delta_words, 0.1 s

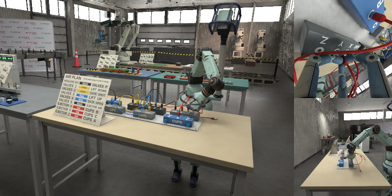R 300 427 1380, -58 75 32, -70 -66 28, 9, tips 0 -9 130, 13 6 133, -13 4 133. Base. Camera 510, 1 25 97, 100 -3 0

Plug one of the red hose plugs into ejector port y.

R up 1 close 9t500501499i491496494m509498494 B500500500
